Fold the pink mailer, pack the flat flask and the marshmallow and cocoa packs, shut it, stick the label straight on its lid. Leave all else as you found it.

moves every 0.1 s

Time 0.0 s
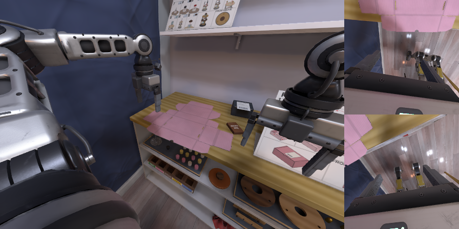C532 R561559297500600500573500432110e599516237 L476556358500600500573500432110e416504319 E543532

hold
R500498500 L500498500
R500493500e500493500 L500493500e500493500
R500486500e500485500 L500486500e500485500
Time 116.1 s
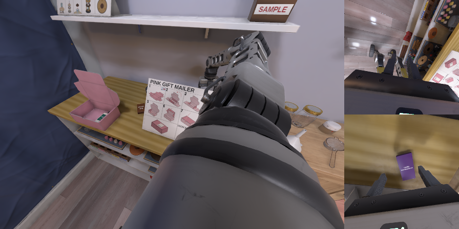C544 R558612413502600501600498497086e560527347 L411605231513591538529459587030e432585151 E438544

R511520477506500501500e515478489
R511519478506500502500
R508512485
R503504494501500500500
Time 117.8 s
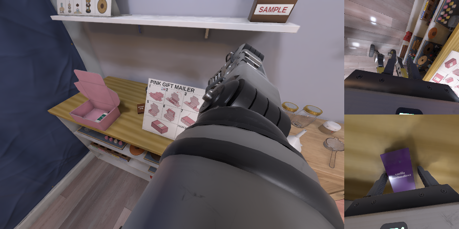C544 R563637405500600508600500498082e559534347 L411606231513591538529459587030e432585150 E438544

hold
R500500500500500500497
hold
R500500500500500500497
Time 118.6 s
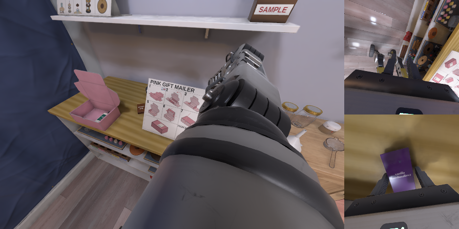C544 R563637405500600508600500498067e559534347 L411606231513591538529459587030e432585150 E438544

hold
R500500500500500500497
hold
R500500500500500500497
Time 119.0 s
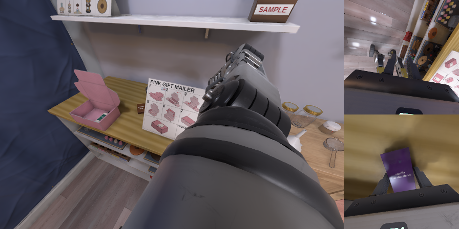C544 R562637405500600508600500498064e559534347 L411606231513591538529459587030e432585150 E438544

R500500500
R500500500500500500497
hold
hold
R500498500500500500497
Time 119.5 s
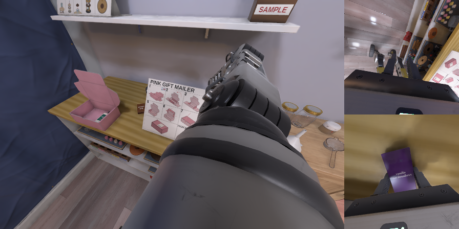C544 R563637405500600508600500498059e559534347 L411606231513591538529459587030e432585150 E438544

R500489499
R500477499501499500496
R499464501500493500508
R498455503500487500500
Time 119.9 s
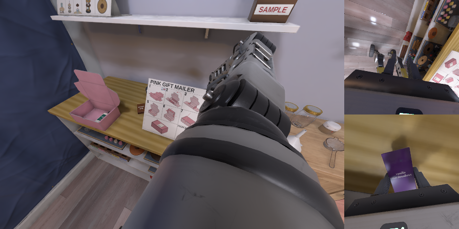C544 R562626405500600509600500504058e562527345 L411606231513591538529460587030e432585150 E438544

R497450506500480500500
R495452507500478500500
R496470505499485500500
R498490502
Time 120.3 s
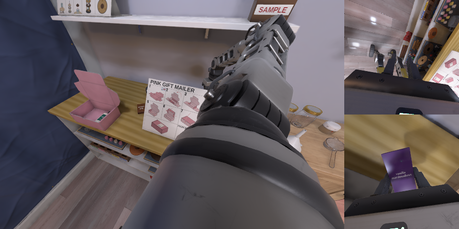C544 R561610408498600508596500529058e566518342 L411606231513591538529459587030e432585150 E438544

hold
R500500500
B501500501
B508500506
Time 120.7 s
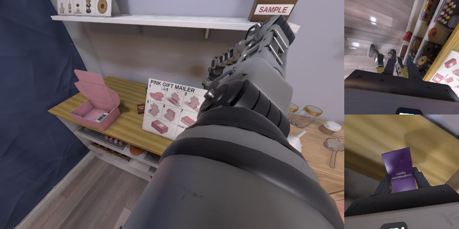C544 R561610408498600508596500528058e566518342 L411606231513591538529459587030e432585150 E438544

B521500517
B537501528
R496501501 B549502538
L498501500 B557502544
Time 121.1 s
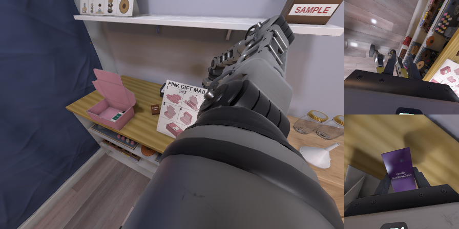C544 R560610408498600508596500529058e570518339 L411606231513591538529460587030e433585150 E438544

B560502547
B558502545
B552502541
B541502533
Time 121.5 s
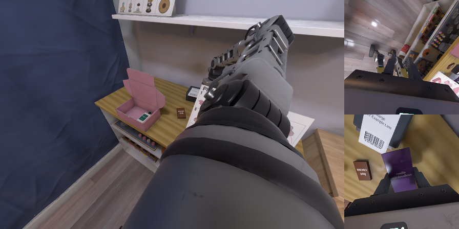C544 R561610407498600508596500528058e570518340 L411606231513591538529459587030e434585150 E438544

B528501523
R502499499 B513501511
R503499499501500501500 L502499500
hold
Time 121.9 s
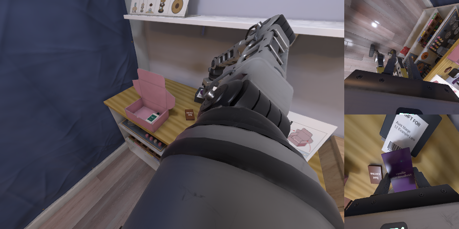C544 R561610407498600508596500528058e566518342 L411606231513591538529459587030e432585150 E438544

hold
hold
hold
hold
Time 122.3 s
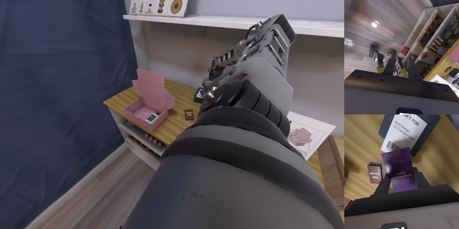C544 R561610407498600508596500528058e566518341 L411606231513591538529459587030e432585150 E438544

R483496497490506497500
R466492494481511494500
R458489492478514492500
R459487490479515492500
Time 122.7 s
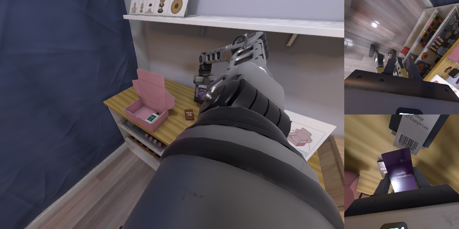C544 R547606405505598483599497513058e560527346 L411606231513591538529460587030e432585150 E438544

R460483487483514492500
R460478484487513493500
R464471482494511493500
R468467480500509493500
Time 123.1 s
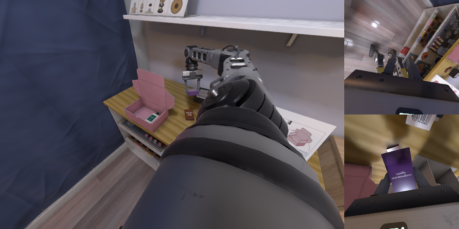C544 R531596398511594468599487496058e552536350 L411606231513591538529460587030e432585150 E438544

R473464477505506493500
R475462473507505493500
R476465468508506493500
R474469465510507495500
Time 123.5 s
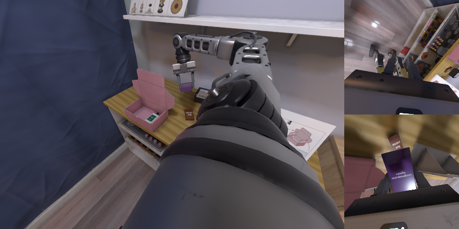C544 R522583389518595476597478488058e559527347 L411606231513591538529460587030e432585150 E438544

R470477463512510499500
R465486461513514503500e513487491
R461496461514517506500e510492493
R458504464515518507500e503498498
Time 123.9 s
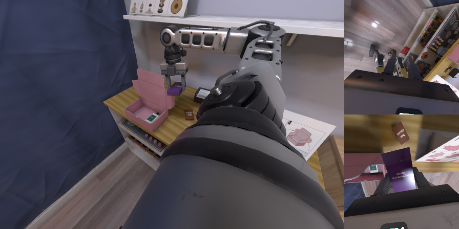C544 R505576371513599495592486462058e564521344 L411606231513591538529460587030e432585150 E438544

R455511470514517507500e492509506
R452517477511514506500
R452521490506509504500
R453524501502505503500
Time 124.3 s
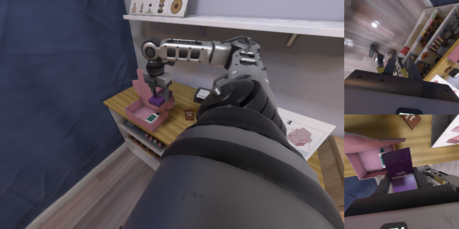C544 R488582364507600507585498447058e556531349 L411606231513591538529459587030e432585150 E438544

R456526511
R459527518500502501500e458534508
R463527524
R466526527501501501500
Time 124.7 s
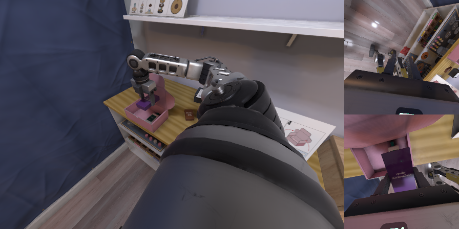C544 R470593371505600506583499444058e538547353 L411606231513591538529460587030e432585150 E438544

R469527529
R472527530
R476527530501500500500
R479528530
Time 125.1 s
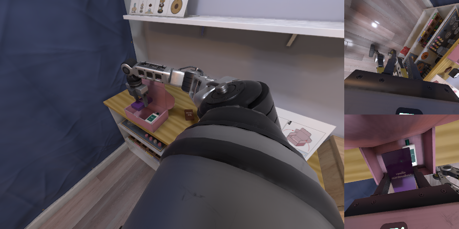C544 R458605383505600507582500443058e522554352 L411606231513591538529460587030e432585150 E438544

R483530528
R486531525
R493533516
R499534508
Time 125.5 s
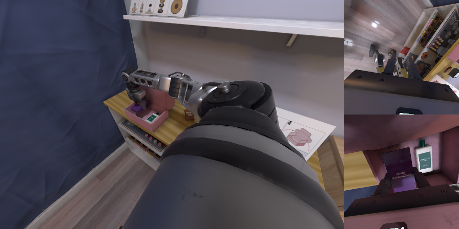C544 R452620392505600507582500443058e509558349 L411606231513591538529460587030e432585150 E438544

R502536503
R501534502
R501529501
R501521501
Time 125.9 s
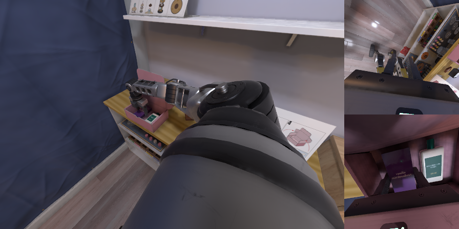C544 R452633393505600507582500443058e506563346 L411606231513591538529460587030e432585150 E438544

R501512501
R501506501
R501503501
R500501500
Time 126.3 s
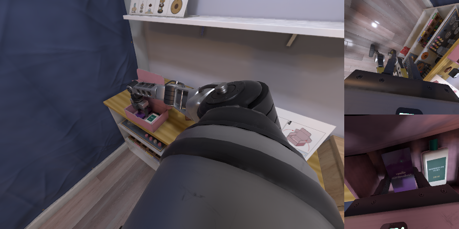C544 R453636393505600507582500443058e504564345 L411606231513591538529459587030e432585150 E438544

hold
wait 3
R501499500
R502499500
hold
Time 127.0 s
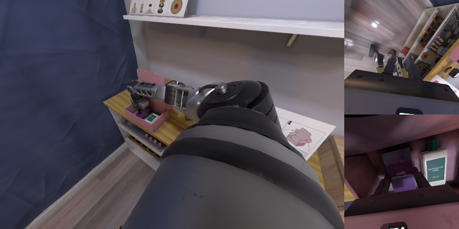C544 R453636393505600507582500443058e505564345 L411606231513591538529459587030e432585150 E438544

hold
hold
R500500500500500500511
hold
hold
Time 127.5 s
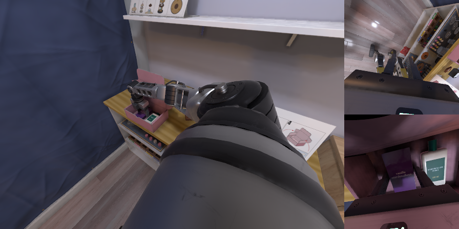C544 R453636393505600507582500443069e505564345 L411606231513591538529459587030e432585150 E438544

hold
R499491499
R499475498e510490508
R499460497e515485511
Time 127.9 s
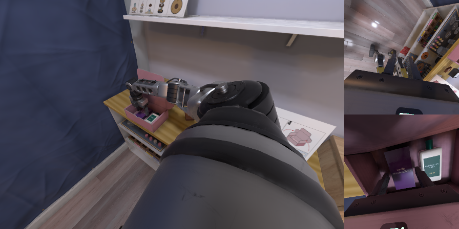C544 R453632393505600507582500443069e507562346 L411606231513591538529459587030e432585150 E438544

R499452495e514484511
R496452485500497500500e514487509
R492457471500491500500e514489507
R489465458500484500500e512493505
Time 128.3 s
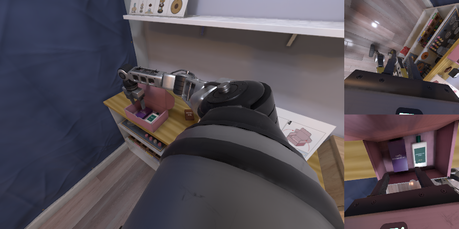C544 R450610384504600509587501451069e514557350 L411606231513591538529459587030e432585150 E438544

R488474448499478499500e509496503
R487483440499475499500
R487489436499475499500
R488495434498474499500
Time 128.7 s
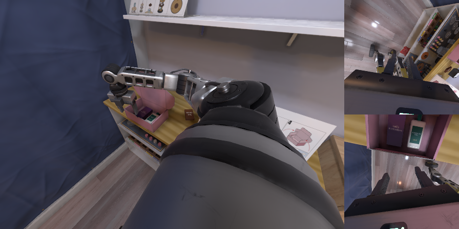C544 R446603362502600509598500479069e516556351 L411605231513591538529459587030e432585150 E438544

R489498433498473499500
R490501433497473499500
R491503433497472499500
R492505434497472499500e479509491
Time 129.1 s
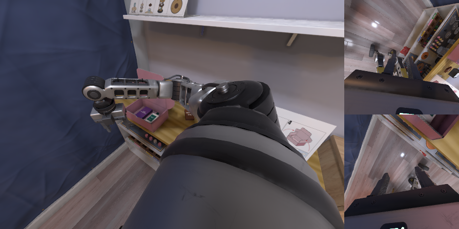C544 R441603331500600506597499525069e510560348 L411605231513591538529460587030e432585150 E438544

R493506436497472499500
R493507438497472499500
R494508440497472499500
R494507443497472499500e471501487
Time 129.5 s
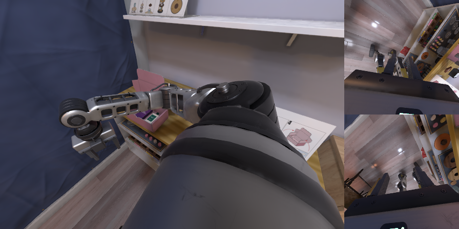C544 R438606304500600502579499562069e499565342 L411606231513591538529460587030e432585150 E438544

R495507446497473499500e470497487
R496505460498480500500
R498503480499490500500
hold
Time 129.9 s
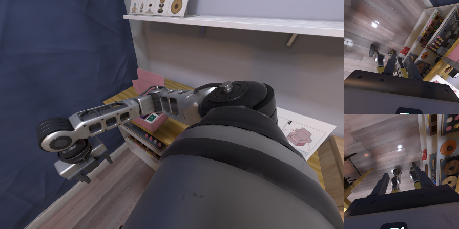C544 R437608291500600501562500579069e490565338 L411605231513591538529459587030e432585150 E438544

hold
hold
hold
E502501
E517501
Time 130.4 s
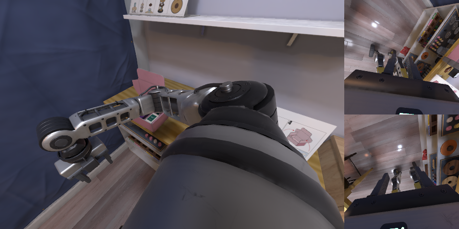C544 R437608291500600500562500578069e490565338 L411605231513591538529459587030e432585151 E438544

E544503
E578505
E610507
E633509
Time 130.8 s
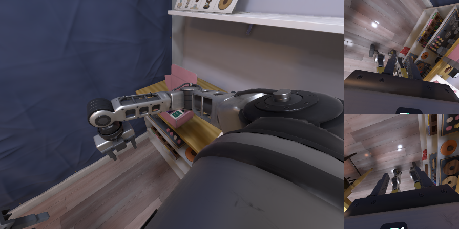C545 R460607309500600500584500554069e526564336 L416605261525591532556459572030e409585178 E457545

E644509
E642509
E626508
E599506
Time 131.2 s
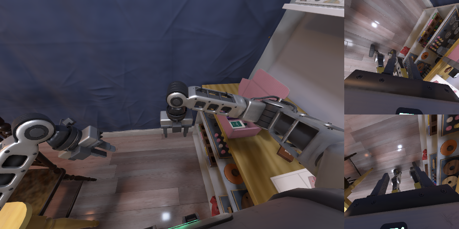C547 R510607319500600500600500498069e579564305 L446604303538591513586459530030e395584237 E491547

E563504
hold
hold
hold
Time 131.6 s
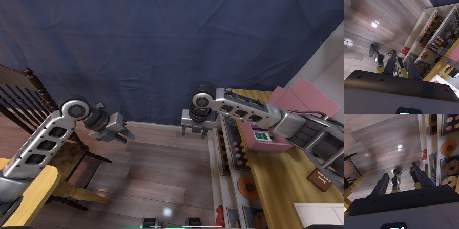C548 R524606316500600500598500482069e590563291 L458604311540591506590459515030e397584254 E500548

hold
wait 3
B504500502
B513500506
B525500511
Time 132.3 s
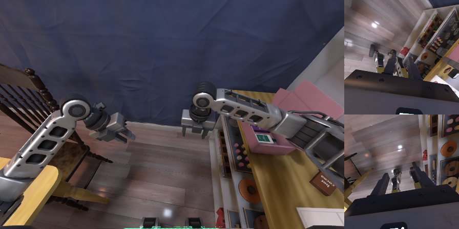C548 R524606316500600501598500482069e590563290 L458604311540591507590459515030e397584254 E500548

B536501516
B546501521
B554501524
B560501527
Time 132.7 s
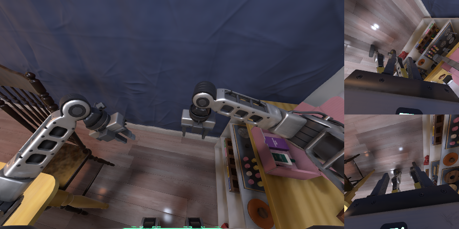C548 R524606316500600501598500482069e590563291 L458604311540591507590459515030e397584255 E500548

B565502529
R499500500 B567502531
B568502531
B566502530
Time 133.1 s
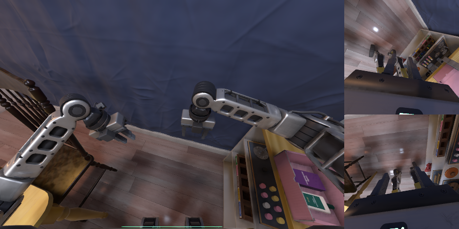C548 R524606316500600500598500482069e590563291 L458604311540591506590459515030e397584254 E500548

R500500500 B563502529
B558502526
B551501523
B542500519
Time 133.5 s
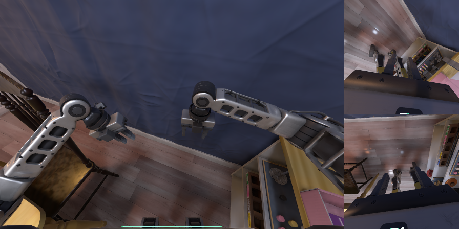C548 R524606316500600500598500482069e590563288 L458604311540591506590459515030e397584253 E500548

B531500515
B520500510
B509500504
B503500499
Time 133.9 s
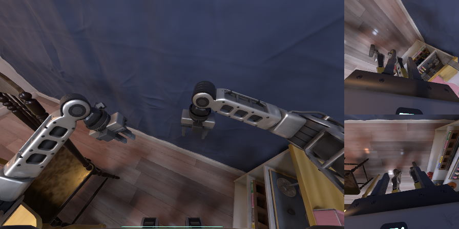C548 R524606316500600500598500482069e590563291 L458604311540591506590459515030e397584254 E500548

B501500493
B502500487
B503500481
R501500500 B505500475
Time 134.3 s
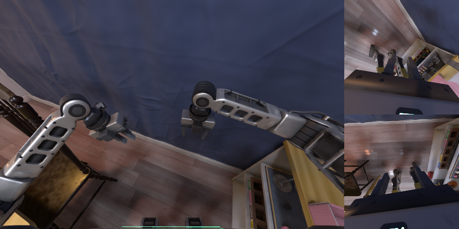C548 R524606316500600500598500482069e589563292 L458604311540591506590459515030e397584253 E500548

B506500469
R501500500 B507500463
L501500501 B507500458
B508500453
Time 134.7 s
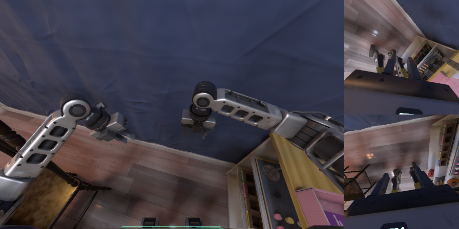C548 R524606316500600500598500482069e589563292 L459604311540591506590459515030e397584252 E500548

B509500448
L500500500 B510499444
B511499439
B512499435
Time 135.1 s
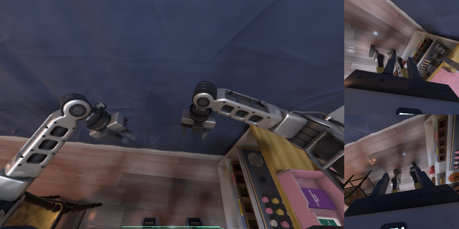C548 R524606316500600500598500482069e589563292 L459604311540591506590460515030e397584252 E500548

B512499431
B512499427
R501500500 B513499424
B514499421
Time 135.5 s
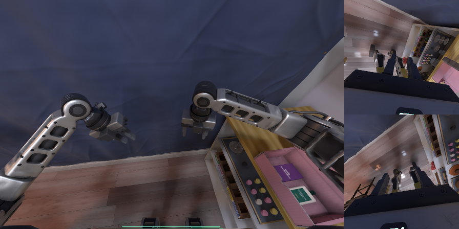C548 R524606316500600500598500482069e588563293 L459604311540591506590460515030e397584251 E500548

B514499419
B514499417
L501500500 B515499415
B515499413
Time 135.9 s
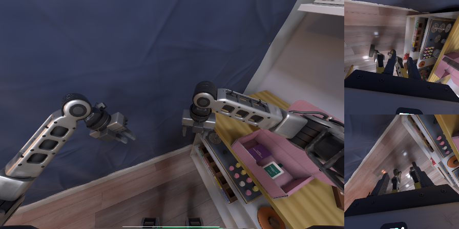C548 R524606316500600500598500482069e591563291 L459604311540591506590460515030e398584255 E500548

B515499413
B515499413
B515499412
B515499412
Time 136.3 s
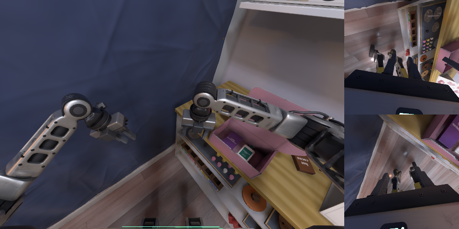C548 R524606316500600500598500482069e591563291 L459604311540591506590460515030e398584255 E500548

B515499413
B515499415
B515499417
B514499419
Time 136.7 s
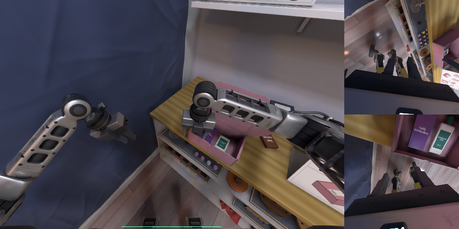C548 R524606316500600500598500482069e591563291 L459604311540591506590460515030e398584255 E500548

B514499421
B513499423
B513499427
B512499430
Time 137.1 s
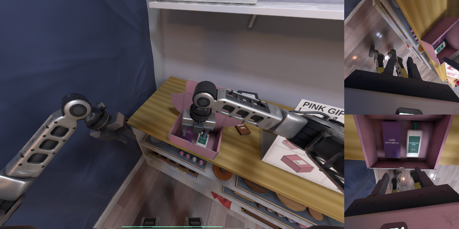C548 R524606316500600500598500482069e589563292 L459604311540591506590460515030e397584252 E500548

B512499434
B511499438
B510499443
L499500499 B509500448
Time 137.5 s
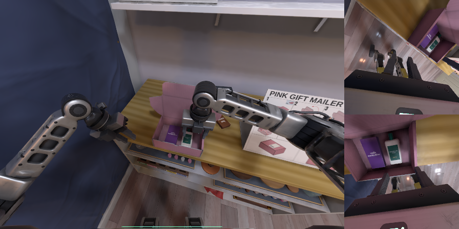C548 R524606316500600500598500482069e589563292 L459604311540591506590460515030e397584252 E500548

B508500452
R499500500 B507500457
B506500463
B506500469
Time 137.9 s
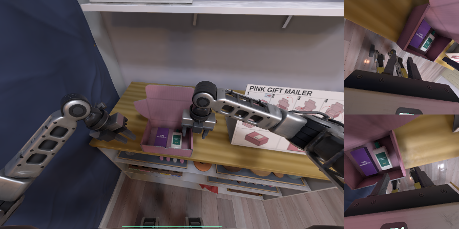C548 R524606316500600500598500482069e589563292 L459604311540591506590460515030e397584253 E500548

B505500474
B503500480
B502500486
R499500499 L499499499 B501500492
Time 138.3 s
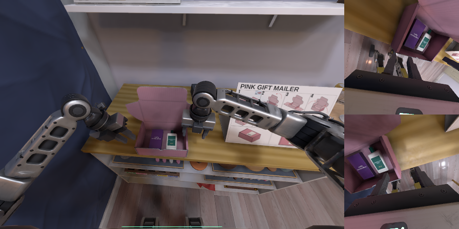C548 R524606316500600500598500482069e590563291 L459604311540591506590460515030e397584254 E500548

R499500500
hold
hold
hold
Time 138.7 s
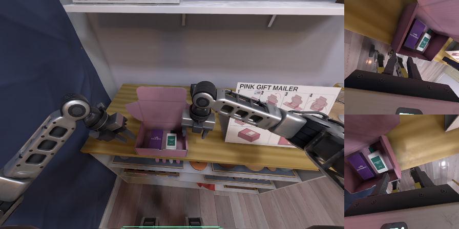C548 R524606316500600500598500482069e590563291 L458604311540591506590459515030e397584255 E500548

R515501506500490500500
R529501513500480500500
R538501518500475500500
R538502520500474500500
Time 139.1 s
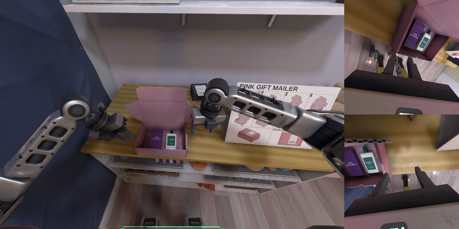C548 R533607321500600500600500505069e597560288 L458604311540591506590459515030e397584254 E500548

R537504525500473500500
R534506530500472500500
R529507535500471500500
R524508539500471499500
